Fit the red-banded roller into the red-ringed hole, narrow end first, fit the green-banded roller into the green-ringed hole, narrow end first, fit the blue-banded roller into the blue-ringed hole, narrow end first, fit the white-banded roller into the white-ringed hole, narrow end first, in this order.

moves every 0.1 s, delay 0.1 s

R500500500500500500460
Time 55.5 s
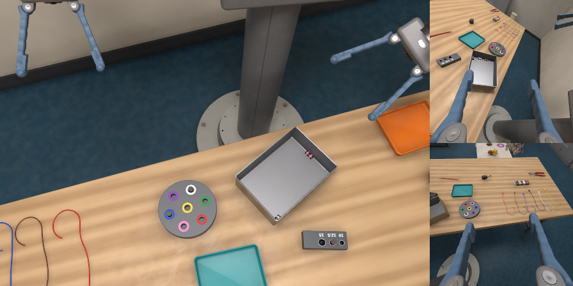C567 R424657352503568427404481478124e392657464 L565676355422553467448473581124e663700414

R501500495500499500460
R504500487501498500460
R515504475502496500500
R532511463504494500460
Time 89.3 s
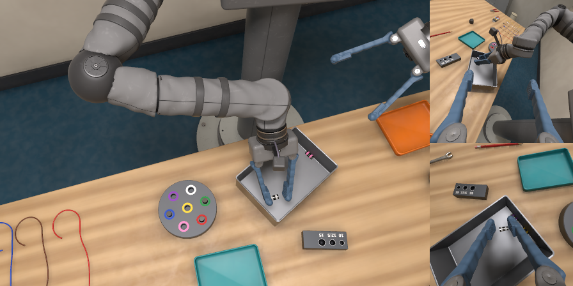C567 R533727311514582444403500476029e443651347 L565676355422553467448473581124e663700414

R500501500
hold
R499502500500499500500
R498506501500497500500
R498510501e497499501
R498514501500499499500e501495499
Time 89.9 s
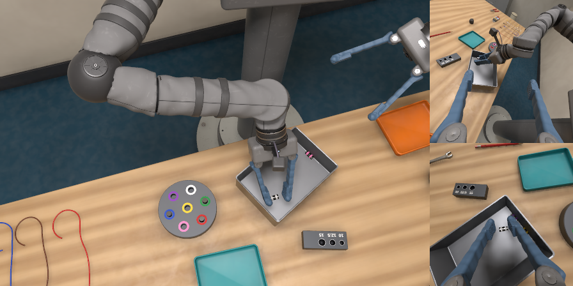C567 R533728311515582444403500475029e443651347 L565676355422553467448473581124e663700414

R500512500e504493498
R500509500e504495498
R500504500500500500486
R500501500500499501500
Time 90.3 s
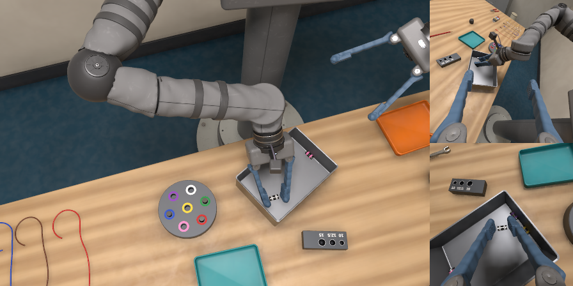C567 R532732311516582444403501474029e443650347 L565676355422553467448473581124e663700414

R500501500500498501500
hold
hold
hold
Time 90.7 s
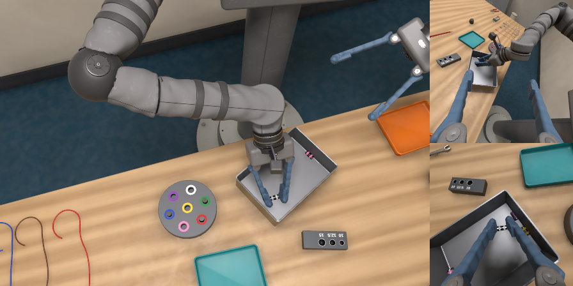C567 R532732311516582445404500472021e444650347 L565676355422553467448473581124e663700414

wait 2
R499495500
R499490500
R500485500
R500482500
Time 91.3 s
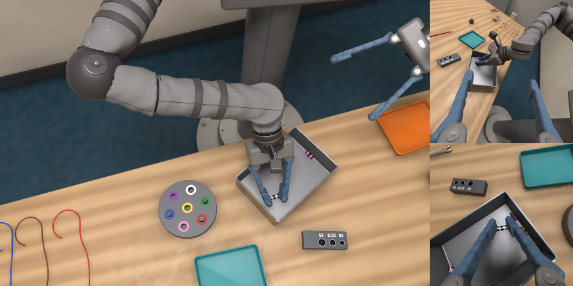C567 R532730311516582445404500472021e443649347 L565676355422553467448473581124e663700414

R500474500
R497465500501499500500
R488463503501494501500
R476468504502488501500
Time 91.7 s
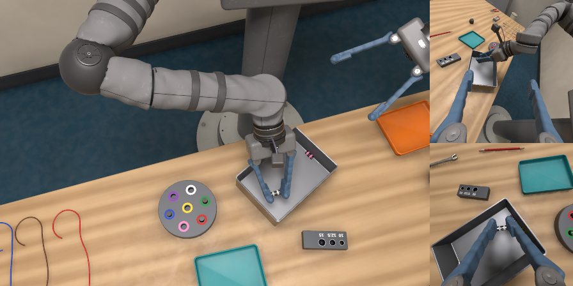C567 R532722311517582445404500471021e442644347 L565676355422553467448473581124e663700414

R460480508503481501500e441484534
R449489509503475501500e428490548
R441496512502471501500e423495560
R438498512501470500500e427499567
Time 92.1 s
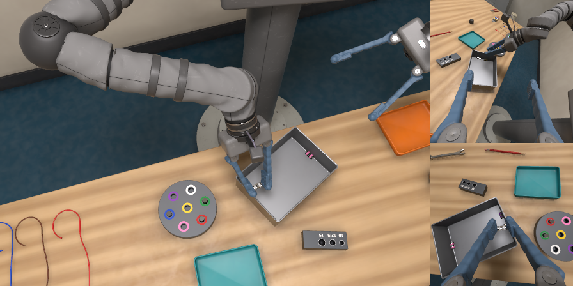C567 R519715314526584452413499451021e425638356 L565676355422553467448473581124e663700415

R438499512500470499500e435502570
R441500511499471498500e446504568
R451504509498476497500e461506556
R463509507498482497500
